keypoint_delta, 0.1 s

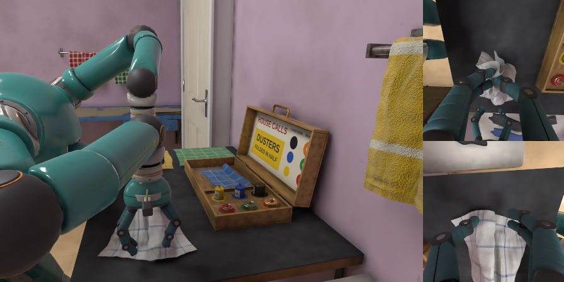R -122 361 536, -1 100 2, -97 0 -25, 50, tips 0 -34 146, 12 33 147, -12 33 146. L -166 280 709, -1 100 0, 97 1 24, 0, tips 0 9 146, 12 -4 148, -12 -7 146. Base. Camera 413, 0 25 97, 100 -2 0

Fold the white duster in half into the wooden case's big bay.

R502498504502500513493500511t500500500i500500500m500501500 L501495509499500505499500505t500493497i500509496m500504499
